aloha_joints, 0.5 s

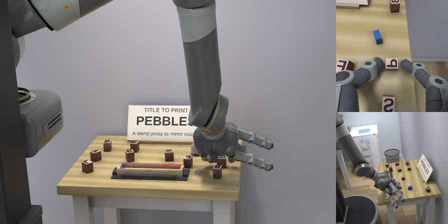R joints 74 57 17 113 107 34 -97, 500 -402 32, 72 -6 -69, -5 -100 3, 32, tips 0 -29 175, 30 126 155, 0 27 178, -30 126 155. Torso joints 809. Camera -920 -499 587, 95 16 -29, 16 -99 -3
[1.286, 1.002, 0.297, 1.980, 1.870, 0.585, -1.693, 0.21, 0.000, -0.029, 0.175, 0.030, 0.126, 0.155, 0.000, 0.027, 0.178, -0.030, 0.126, 0.155, 0.809]

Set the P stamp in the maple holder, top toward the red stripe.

[1.235, 0.954, 0.295, 1.971, 1.893, 0.438, -1.577, 0.21, 0.000, -0.029, 0.175, 0.030, 0.126, 0.155, 0.000, 0.027, 0.178, -0.030, 0.126, 0.155, 0.808]
